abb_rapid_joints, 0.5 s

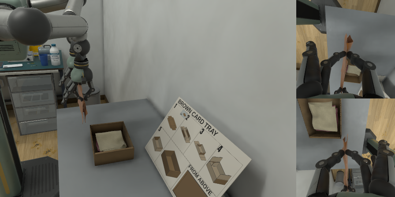R joints 116 74 -118 141 -84 3 -26, 334 -326 227, -2 0 -100, -100 -2 2, 0, tips 0 -12 145, 23 87 141, 0 6 147, -23 77 145. L joints 108 -13 -103 103 -70 13 27, 334 -137 225, -2 0 -100, 100 2 -2, 0, tips 0 11 145, 23 -84 143, 0 -5 147, -23 -89 140. Torso joints 794. Base. Camera 237 -1203 670, 39 80 -45, 91 -40 8
T_ROB_R: MoveAbsJ [116.4,74.4,-117.8,141.0,-83.7,3.4,-26.2], vmax, fine, tool0;
T_ROB_R: g_MoveTo 0.0;
T_ROB_R: Set_thumb [0.0,-11.6,145.3];
T_ROB_R: Set_index [23.0,86.8,141.4];
T_ROB_R: Set_middle [0.0,5.9,147.4];
T_ROB_R: Set_ring [-23.0,77.3,144.9];
T_ROB_L: MoveAbsJ [107.5,-12.7,-102.8,103.4,-69.5,13.5,27.4], vmax, fine, tool0;
T_ROB_L: g_MoveTo 0.0;
T_ROB_L: Set_thumb [0.0,11.1,144.7];
T_ROB_L: Set_index [23.0,-83.6,143.3];
T_ROB_L: Set_middle [0.0,-5.3,147.0];
T_ROB_L: Set_ring [-23.0,-88.7,140.2];
Set_torso [794.4];
Set_base [0.0,0.0,0.0];

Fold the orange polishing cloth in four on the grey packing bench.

T_ROB_R: MoveAbsJ [116.4,74.5,-117.8,141.0,-83.7,3.4,-26.3], vmax, fine, tool0;
T_ROB_R: Set_thumb [0.0,-2.2,141.6];
T_ROB_R: Set_index [23.0,87.4,141.0];
T_ROB_R: Set_middle [0.0,-8.2,140.7];
T_ROB_R: Set_ring [-23.0,78.2,144.8];
T_ROB_L: g_MoveTo 0.3;
T_ROB_L: Set_thumb [0.0,3.7,141.7];
T_ROB_L: Set_index [23.0,-88.5,139.7];
T_ROB_L: Set_middle [0.0,7.6,140.9];
T_ROB_L: Set_ring [-23.0,-89.2,139.7];
Set_base [0.0,16.7,0.0];
